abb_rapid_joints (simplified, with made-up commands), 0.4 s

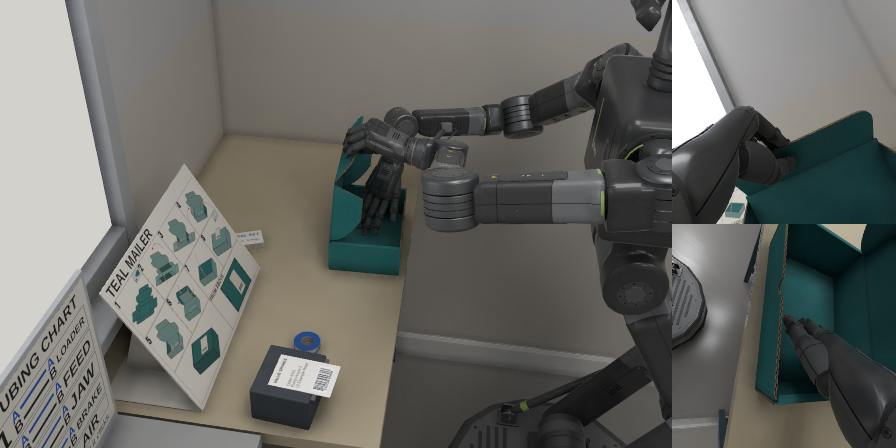R joints 35 37 -37 82 59 -80 -42, 465 -269 844, -12 -31 -94, 40 85 -33, 30, tips 55 104 75, 27 143 97, 3 155 100, -17 145 97, -39 121 87. L joints 81 2 -107 91 -13 -82 117, 550 -136 1088, 78 -25 -58, -60 -2 -80, 0, tips 16 -38 124, 22 -51 126, 4 -51 123, -13 -49 122, -28 -51 109. Torso joints 384. Base. Camera 346 1264 1901, 14 -80 -59, -98 -17 1
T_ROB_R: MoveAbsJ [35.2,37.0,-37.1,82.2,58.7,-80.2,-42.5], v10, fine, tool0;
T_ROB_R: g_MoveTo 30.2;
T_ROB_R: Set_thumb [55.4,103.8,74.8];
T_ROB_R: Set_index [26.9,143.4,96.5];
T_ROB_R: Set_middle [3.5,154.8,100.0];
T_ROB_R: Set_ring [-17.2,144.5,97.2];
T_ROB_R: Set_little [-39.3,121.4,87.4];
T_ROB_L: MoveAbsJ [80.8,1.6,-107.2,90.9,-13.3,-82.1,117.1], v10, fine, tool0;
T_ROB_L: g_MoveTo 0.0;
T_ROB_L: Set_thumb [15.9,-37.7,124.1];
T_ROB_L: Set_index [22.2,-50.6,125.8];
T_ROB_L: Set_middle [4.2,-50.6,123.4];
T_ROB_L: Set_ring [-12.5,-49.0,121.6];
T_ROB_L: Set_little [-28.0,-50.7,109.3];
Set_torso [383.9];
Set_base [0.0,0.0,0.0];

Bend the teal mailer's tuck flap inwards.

T_ROB_R: MoveAbsJ [36.9,35.3,-40.4,78.9,54.9,-83.4,-40.6], v40, fine, tool0;
T_ROB_R: g_MoveTo 15.2;
T_ROB_R: Set_thumb [55.4,104.2,75.0];
T_ROB_R: Set_middle [1.6,126.9,122.8];
T_ROB_R: Set_ring [-17.2,144.5,97.1];
T_ROB_R: Set_little [-40.0,122.5,85.5];
T_ROB_L: MoveAbsJ [72.6,-2.0,-114.6,81.9,-36.2,-89.4,122.4], v100, fine, tool0;
T_ROB_L: Set_thumb [18.3,-64.7,111.6];
T_ROB_L: Set_index [19.0,-33.0,117.7];
T_ROB_L: Set_middle [4.4,-47.6,121.8];
T_ROB_L: Set_ring [-11.5,-44.0,119.6];
T_ROB_L: Set_little [-26.0,-48.6,108.3];
Set_torso [382.7];
